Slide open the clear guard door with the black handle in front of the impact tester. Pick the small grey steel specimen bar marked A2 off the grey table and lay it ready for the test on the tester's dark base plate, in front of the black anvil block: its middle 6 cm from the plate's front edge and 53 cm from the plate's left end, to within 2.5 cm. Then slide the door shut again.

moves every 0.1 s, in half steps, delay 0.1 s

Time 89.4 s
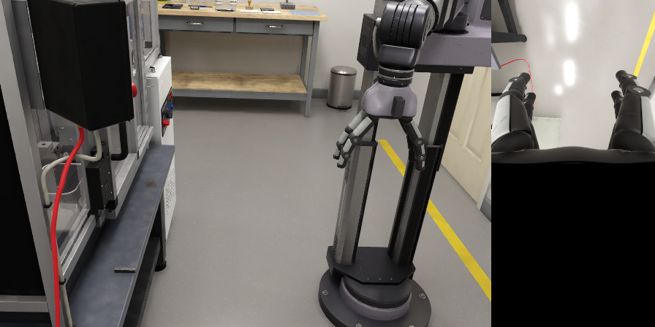C526 R566588442500600500600500501126t518426647i518574647m482574647r482426647e577527464

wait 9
R498500501
R492500503500502500500t500506500i500494500m500494500r500506500
R481500507498506501500t500512500i500489500m500489500r500511500
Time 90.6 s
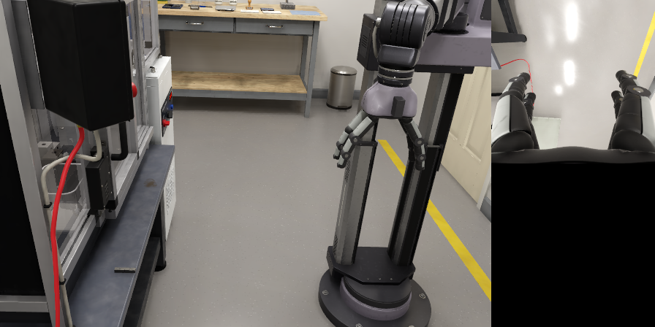C526 R565588442500600500600500501126t518426647i518574647m482574647r482426647e577527464

R462500512497514502500t500511500i500489500m500489500r500511500
R446500520498520504500t500509499i500490499m500490499r500510499
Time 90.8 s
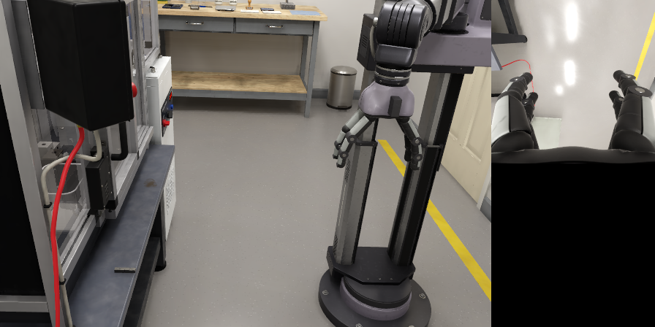C526 R564588442500600500600500500124t518430647i518570647m482570647r482430647e576527465

R426500530496526505500t500506500i500489500m500489500r500511500
R412500536494530506500t500505500i500489500m500489500r500511500
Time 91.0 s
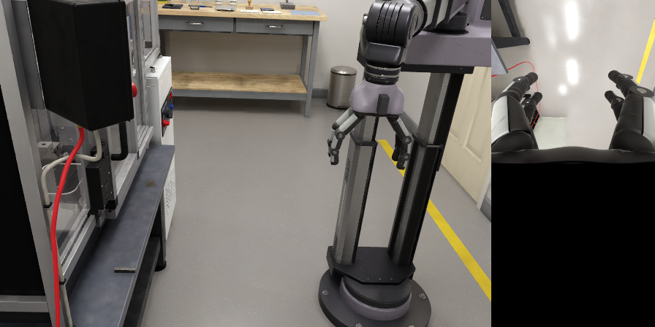C526 R558588444499600499600501492106t518439647i518561647m482561647r482439647e572527467

R406500542494532506500t500505500i500488500m500488500r500512500
R401498545494532506500t500507500i500489498m500489498r500511498
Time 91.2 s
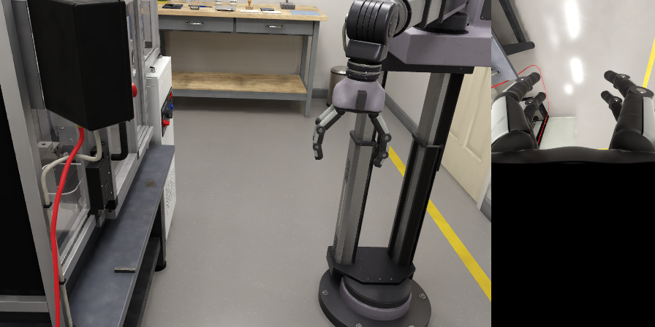C526 R550588448496600497598503482095t518443647i518554647m482554647r482446647e565527471

R405498548494532506500t500508500i500489493m500489493r500511493
R405498552494534506500t500508500i500488487m500488487r500512487
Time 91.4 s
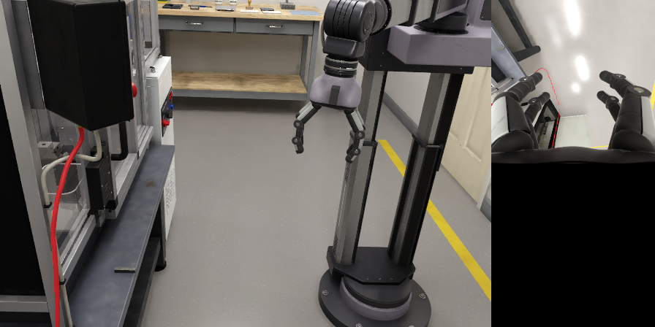C526 R539588453494600495595504470084t518447647i518547646m482547646r482453646e558527476

R407498556494534506500t500508497i500488486m500488486r500512486
R408498557494534506500t500509494i500489491m500489491r500511491
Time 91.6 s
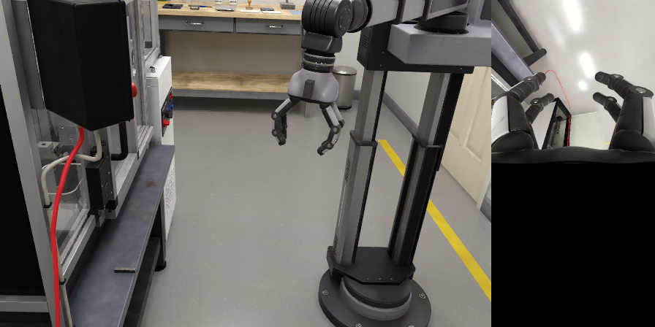C526 R532588457492600494592505461074t518451647i518540642m482540642r482460642e550527481

R406498561494534506500t500509491i500491496m500491496r500509496
R407498566493534507500t500510488i500497499m500497499r500503499
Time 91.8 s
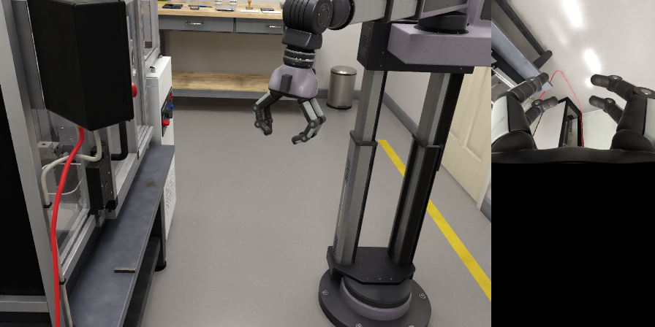C526 R520588464489599493585506448057t518458644i518531632m482531632r482469632e543527487

R412498567493532507500t500511489i500497499m500497499r500503499
R414498570494534509500t500509494
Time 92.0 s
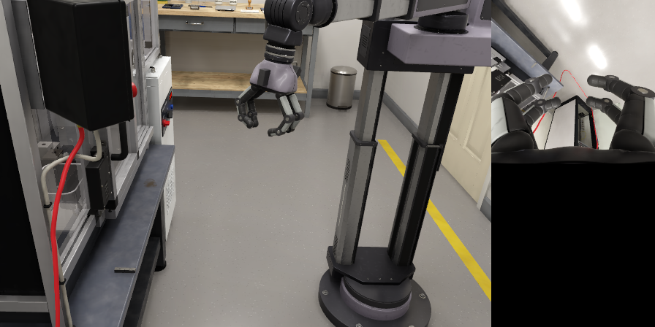C526 R510588471486599492578506438047t518464637i518527631m482527631r482473631e536527493

R415496572494534506500t500507498
R418496573494532506500t500498504i500493498m500493498r500507498
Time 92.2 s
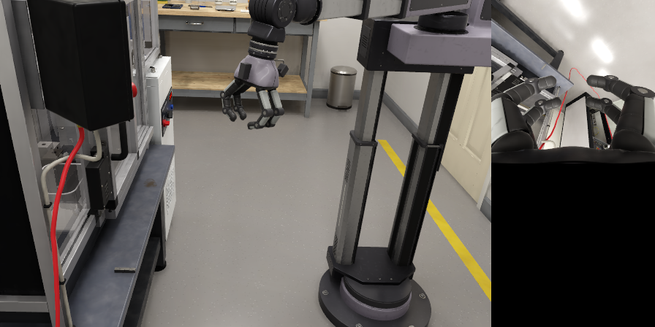C526 R500587478483598491570506428039t518471631i518526630m482526630r482474631e530527500

R417496578494532506500t500493502i500499500m500499500r500501500
R421496580494532509500t500500499
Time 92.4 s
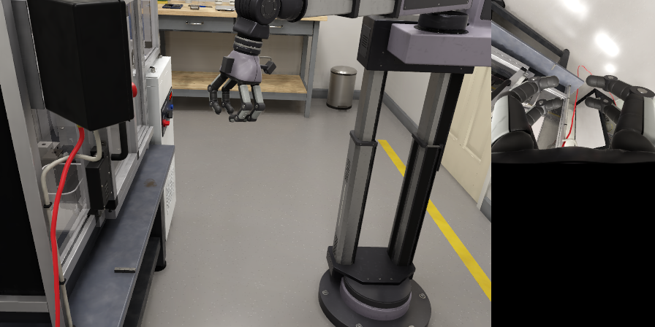C526 R492587486480598491560505420036t518473632i518524630m482524630r482476630e524527507

R424496583494534509500t500509495i500496499m500496499r500504499
R427496583493532507500t500517493i500485494m500485494r500514494
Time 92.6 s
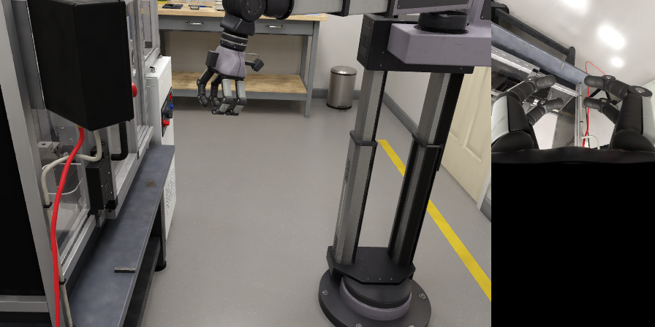C526 R483586494477597492551505414039t518469633i518523630m482523630r482477630e518527514

R429496587493532507500t500499500i500502501m500502501r500498501
R434496584494530506500t500498501i500503501m500503501r500497501
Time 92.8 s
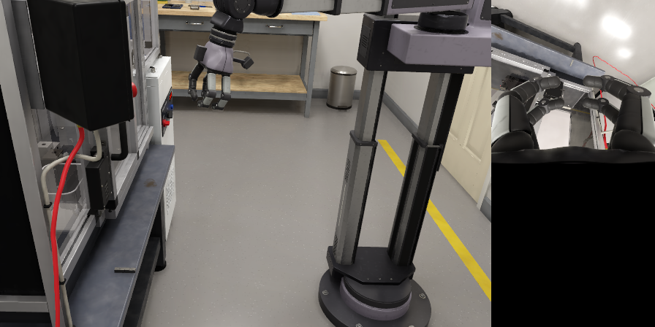C526 R477586501474596492542504409030t518476630i518521629m482521629r482479629e513527521

R445496574494526506500t500494502i500510503m500510503r500491503
R457496560496520505500
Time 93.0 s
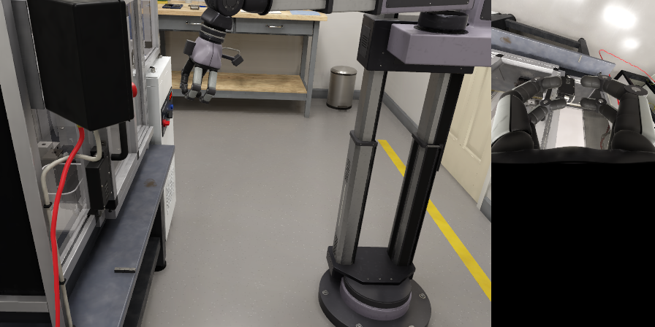C526 R470586510471595492532502405024t518478629i518518629m482518629r482482628e508527529

R472496541498514504500r500497501
R483498525499510503500
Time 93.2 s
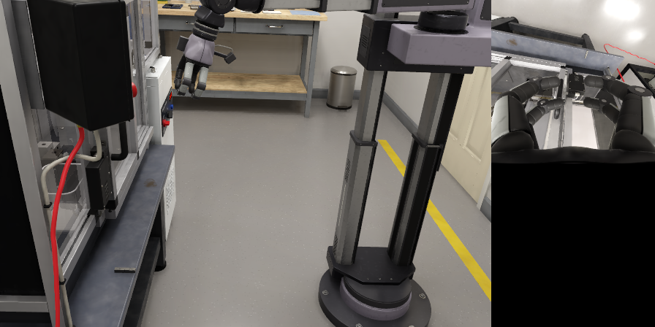C526 R464585519468595493522500402033t518475630i518524630m482524630r482477630e505527534

hold
R498500504
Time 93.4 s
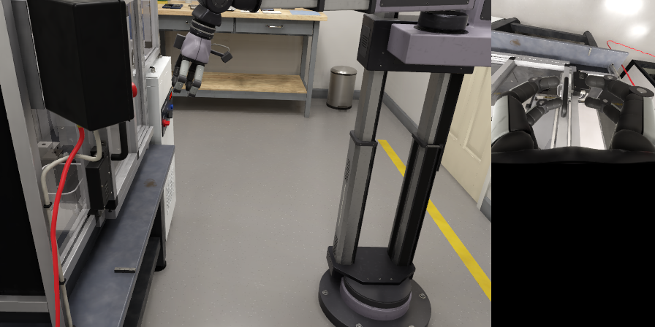C526 R461585522467594494518500402034t518475630i518525630m482525630r482476630e504527536

hold
hold
hold
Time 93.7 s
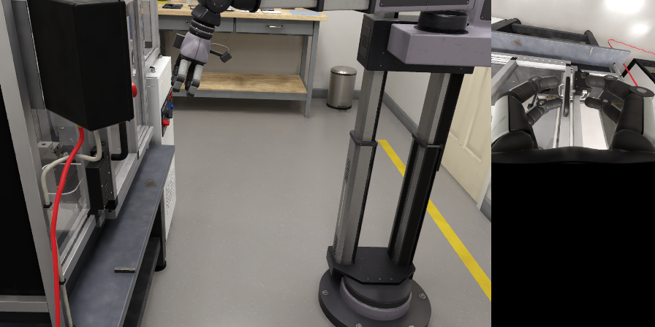C526 R461585522467594494518500402034t518475630i518525630m482525630r482476630e504527537

R500504500
R500512500e500512500
R500522500e500522500
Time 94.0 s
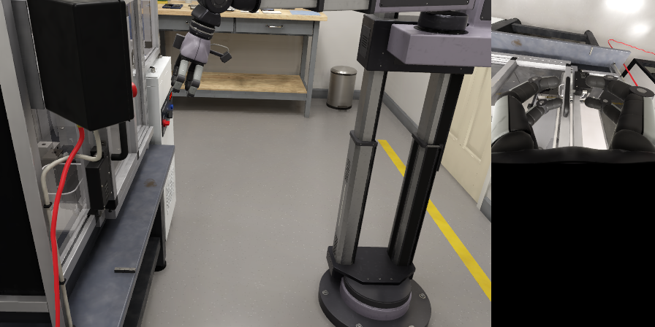C526 R461585522467594494518500402034t518475630i518525630m482525630r482476630e504527537

R500530500e500530500
R500538500e500538500
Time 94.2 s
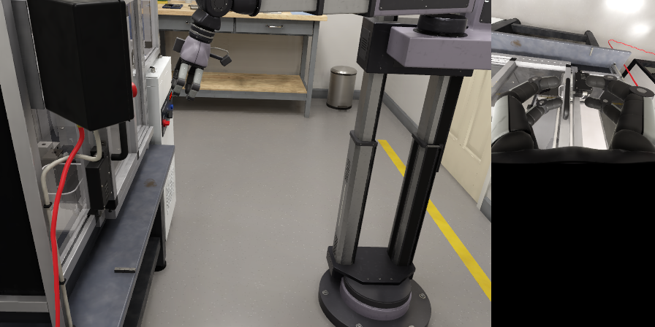C526 R461588522467594494518500402034t518475630i518525630m482525630r482476630e504529537

R500546500e497542499
R500554500e494546499
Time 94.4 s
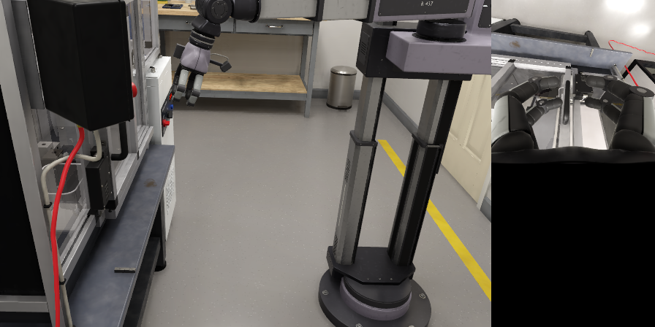C526 R461592522467594494518500402034t518475630i518525630m482525630r482476630e504533537

R500560500e492546498
R500560500e494546499
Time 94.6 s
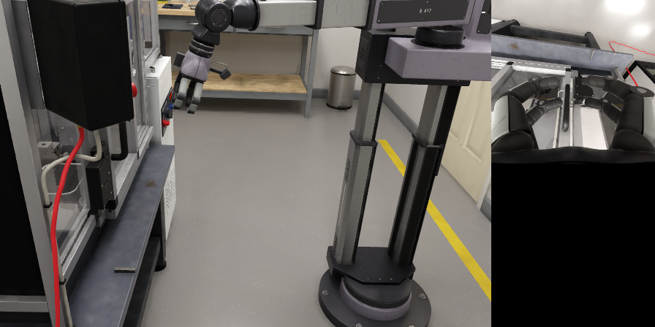C526 R461597522468594494518500402034t518475630i518525630m482525630r482476630e504538537

R499558498e497546499
R500558500e499546498
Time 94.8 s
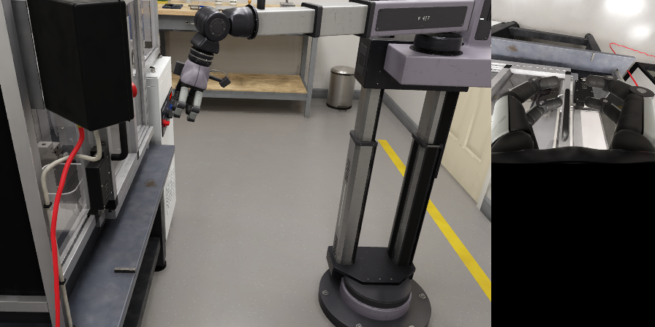C526 R461601522468595495518500402034t518475630i518525630m482525630r482476630e503543536

R500558500e500546500
R500556500e500546500
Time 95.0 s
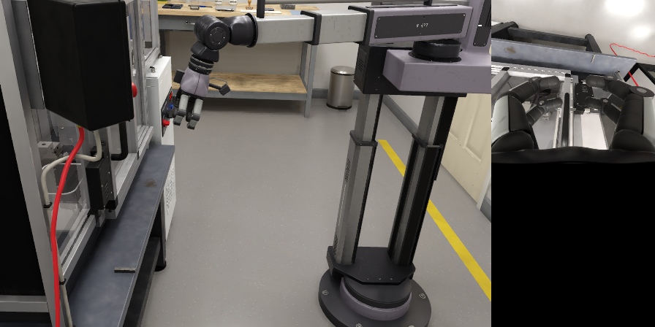C526 R461608522469595495518500402034t518475630i518525630m482525630r482476630e503548536

R500556500e500546500
R500556500e500546500
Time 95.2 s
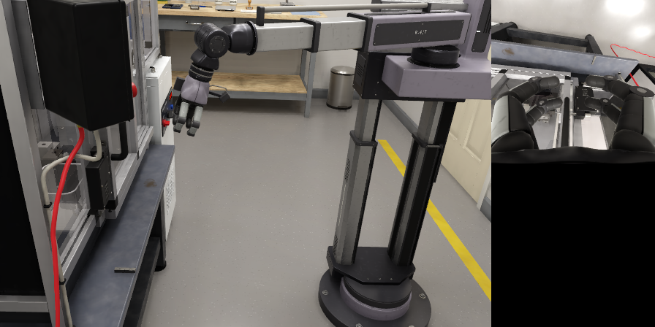C526 R461611522468595494518500402034t518475630i518525630m482525630r482476630e503553536

R500556500e500546500
R500558500e500546500
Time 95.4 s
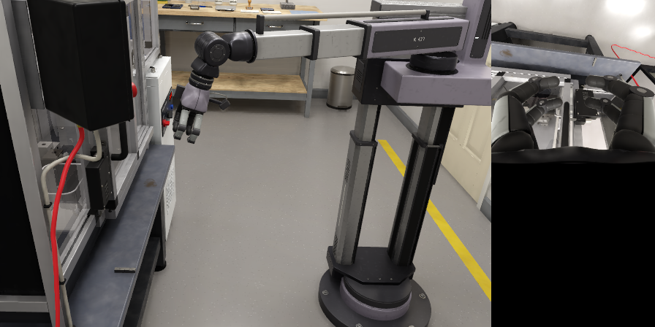C526 R461617522468595494518500402034t518475630i518525630m482525630r482476630e503558536

R500556500e500546500
R500556500e500546500
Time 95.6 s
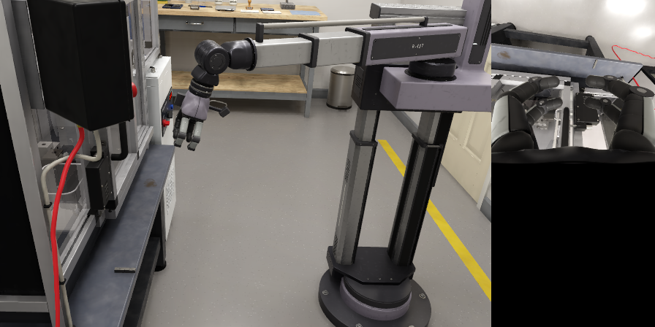C526 R461623522468595494518500402034t518475630i518525630m482525630r482476630e503563536

R500556500e500546500
R500558500e497546499
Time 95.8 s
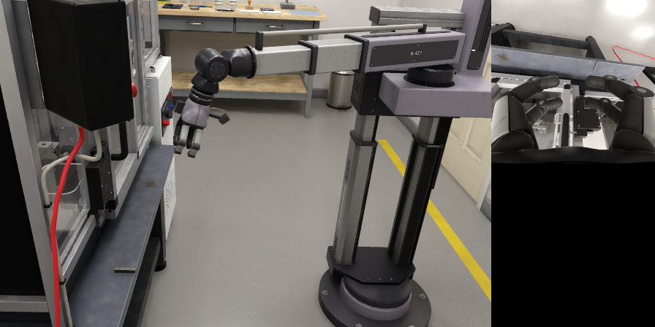C526 R461626522468595494518500402034t518475630i518525630m482525630r482476630e503568536

R500558500e499546498
R500558500e500546500
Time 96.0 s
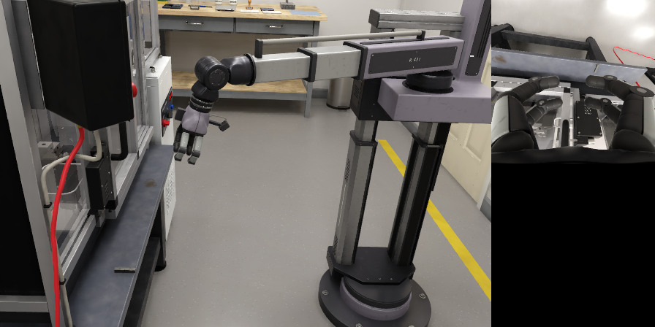C526 R461633522469595494518500402034t518475630i518525630m482525630r482476630e503573536

R500558500e500546500
R500558500e500546500
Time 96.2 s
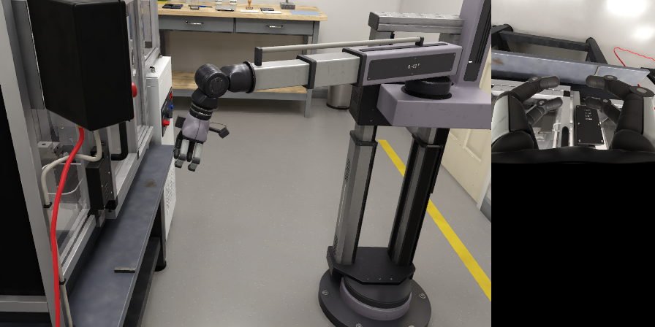C526 R461637522468595495518500402034t518475630i518525630m482525630r482476630e503578536

R500558500e500546500
R500558500e500546500
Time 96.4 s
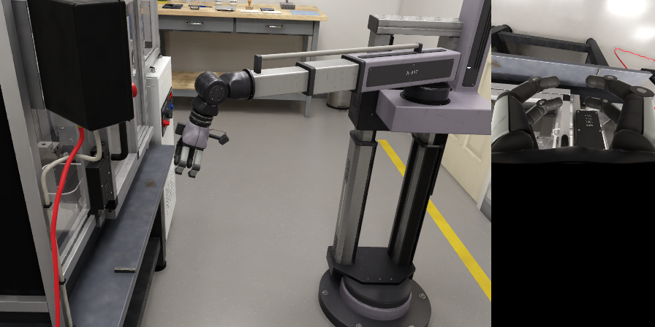C526 R461641522469595495518500402034t518475630i518525630m482525630r482476630e503583536

R500558500e500546500
R500554500e500546500
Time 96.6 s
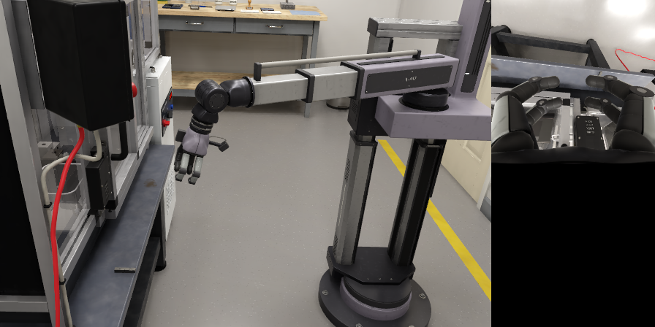C526 R461647522468595494518500402034t518475630i518525630m482525630r482476630e503588536

R500550500e503546501
R500540500e506542501
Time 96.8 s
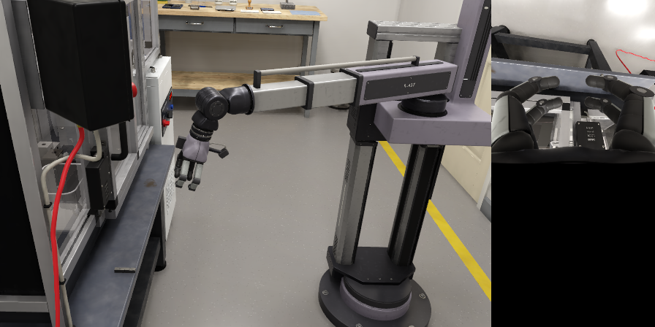C526 R461652522468595494518500402034t518475630i518525630m482525630r482476630e503593536

R502528499e504528500
R502514499e502514499
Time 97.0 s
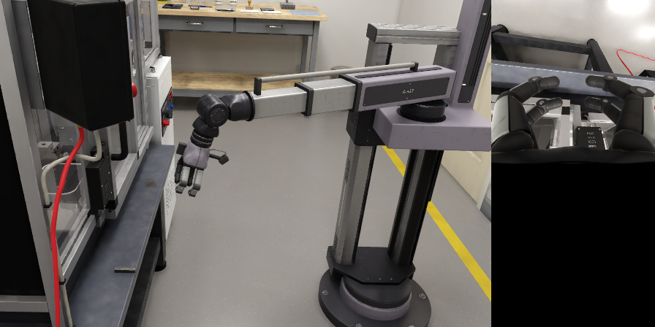C526 R461657522467594494518500402034t518475630i518525630m482525630r482476630e504598537

R500504500
hold
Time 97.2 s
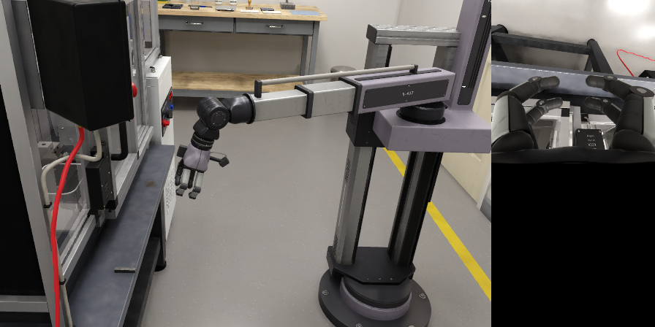C526 R461658522467594494518500402034t518475630i518525630m482525630r482476630e504600536

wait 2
R497498499499500503500
R493496500500502507500
